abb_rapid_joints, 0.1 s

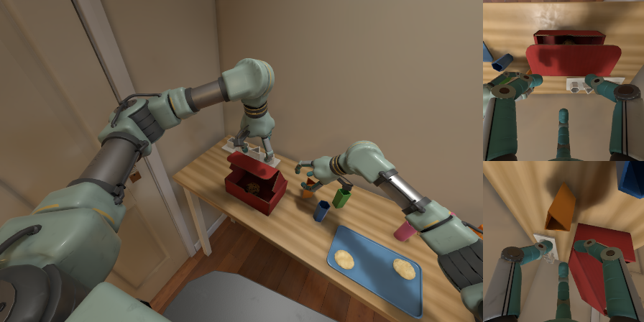R joints 65 19 -62 78 89 -77 -71, 641 8 122, 31 51 -80, -80 59 7, 40, tips 0 -28 146, 24 14 147, -24 14 147. L joints 88 35 -72 98 121 -121 29, 567 167 258, 24 -5 -97, -28 95 -12, 75, tips 0 46 147, 39 -22 147, -40 -22 147. Torso joints 464. Base. Head 23 41. Camera 105 33 627, 69 29 -66, 39 -92 0
T_ROB_R: MoveAbsJ [64.7,18.8,-62.2,78.2,89.3,-77.3,-70.6], vmax, fine, tool0;
T_ROB_R: g_MoveTo 39.9;
T_ROB_R: Set_thumb [0.0,-28.2,146.5];
T_ROB_R: Set_index [24.2,13.8,146.6];
T_ROB_R: Set_middle [-24.1,14.0,146.5];
T_ROB_L: MoveAbsJ [88.3,34.7,-72.0,97.8,121.1,-121.0,29.4], vmax, fine, tool0;
T_ROB_L: g_MoveTo 75.4;
T_ROB_L: Set_thumb [0.0,46.3,147.0];
T_ROB_L: Set_index [39.3,-22.5,146.9];
T_ROB_L: Set_middle [-39.6,-22.5,146.6];
Set_torso [463.9];
Set_base [0.0,0.0,0.0];
Set_head [23.0,41.2];

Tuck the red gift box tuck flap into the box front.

T_ROB_R: MoveAbsJ [65.5,13.0,-62.6,67.3,90.9,-77.0,-82.4], vmax, fine, tool0;
T_ROB_R: g_MoveTo 40.1;
T_ROB_R: Set_thumb [0.0,-28.8,146.4];
T_ROB_R: Set_index [24.5,14.1,146.6];
T_ROB_R: Set_middle [-24.2,14.1,146.5];
T_ROB_L: MoveAbsJ [87.1,33.3,-72.2,97.3,119.3,-120.2,29.6], vmax, fine, tool0;
T_ROB_L: g_MoveTo 75.8;
T_ROB_L: Set_thumb [0.0,46.4,147.0];
T_ROB_L: Set_index [39.5,-22.6,146.9];
T_ROB_L: Set_middle [-40.0,-22.6,146.7];
Set_base [0.0,0.1,0.0];
